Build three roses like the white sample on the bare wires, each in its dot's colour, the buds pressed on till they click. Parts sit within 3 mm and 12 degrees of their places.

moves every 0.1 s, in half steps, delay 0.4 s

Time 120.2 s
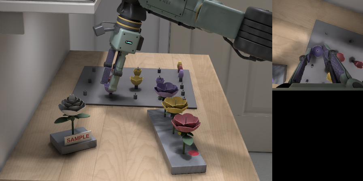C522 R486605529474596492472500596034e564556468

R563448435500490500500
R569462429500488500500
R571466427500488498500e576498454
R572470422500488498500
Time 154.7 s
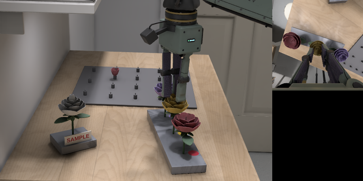C522 R523590471500600500455500589028e606554447

R488458533500502504500
R475472565498504506500
R466490590496504506500
R461500600496506508500
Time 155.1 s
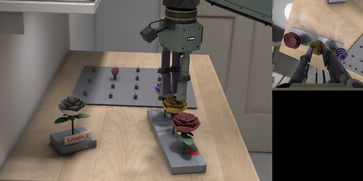C522 R523586472500600500455500589031e605553447

R461504600498506508500
R463506600498506508500
R463510602498506508500
R463512600498506510500
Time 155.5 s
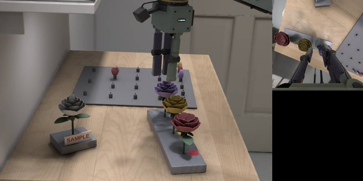C522 R516583489495600498458500591031e597548452

R463514598498506510500e432508533
R463516598498506510500e422524536
R463518598498506508500e426516544
R463520596496506508500e436500551
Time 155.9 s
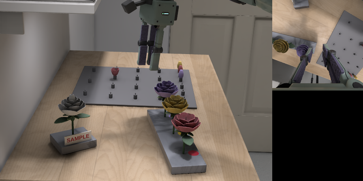C522 R508585510489599496461499592031e584545459

R463520598496506508500e437500555
R463522598496506508500e429524556
R463522596498506508500e431526559
R463522596498506510500e441514565
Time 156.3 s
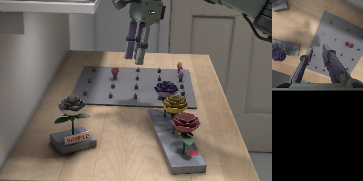C522 R500588531483598495466499594031e569547468

R468524586496504508500
R474528573496504508500
R479534555498504506500
R487538531
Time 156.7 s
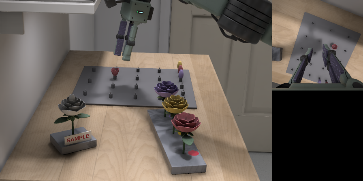C522 R492593552478597493470500595031e554551481

R495530514
R498516504
hold
hold
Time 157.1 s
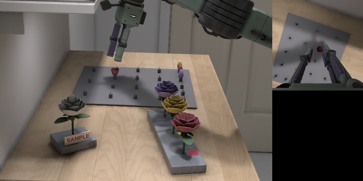C522 R488600564474596492472500596031e548552491

hold
R500512502
R500526502
R500532500
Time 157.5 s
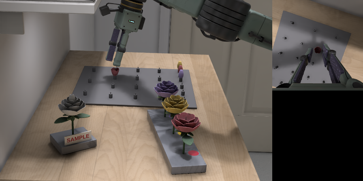C522 R488602564474596492472500596031e548553491

R502526500
R500514500
R500504500
hold
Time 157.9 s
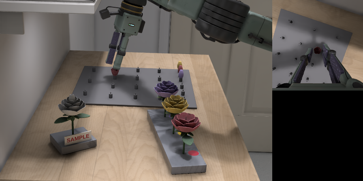C522 R488606565474596492472500596031e547555490

R500500500500500500491
hold
hold
hold
hold
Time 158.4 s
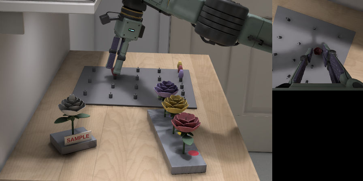C522 R488608565474596492472500596031e547556490

hold
R500492500
R500482500
R500462500
R502444496
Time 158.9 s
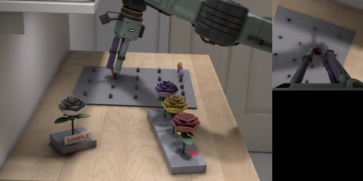C522 R488608565474596492472500596024e547556490

R509430476
R518428449500498500500
R526446423500496500500
R532466406500494500500e553494429
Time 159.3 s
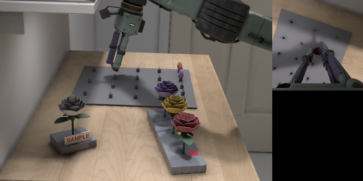C522 R488601564474596492472500596024e548553491

R533478398e556502425
R535478396500496498500e563504427
R535478398500494498500e565502433
R535480400498494500500e565504439
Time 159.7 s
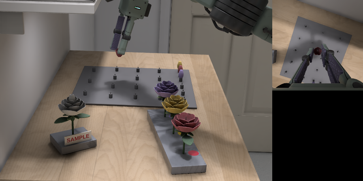C522 R493589550473596492470500595024e557548480

R535480398498494500500
R533482398500494498500
R533484398
R535486398500496498500
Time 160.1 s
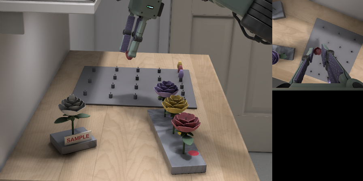C522 R500584528474596491466500594024e571549465

R535490396498494500500
R535492398498494500500
R535496398500494498500
R535498396500494498500
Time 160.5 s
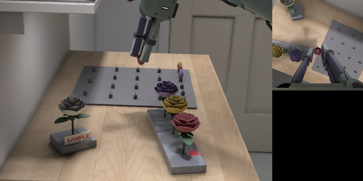C522 R508581507474596490463499593024e586551454

R535500398e579504480
R535500398498496500500e579498486
R535500398498494500500
R533504398500494500500
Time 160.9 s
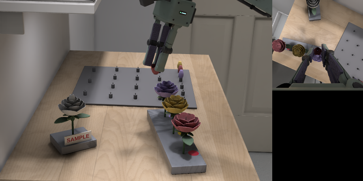C522 R515580485475596489460500591024e601556447

R532508406500494500500
R526512425
R519522447e536504498
R511530469498498500500e532492502
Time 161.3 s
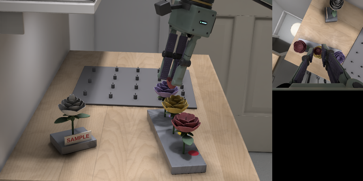C522 R523580463475596488456500590024e617558444

R503520488e518490503
Re506494502
hold
hold
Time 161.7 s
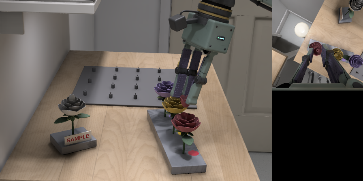C522 R527584451475596488455500589024e625559443

R500504500
R500508500
R500510500
R500510500
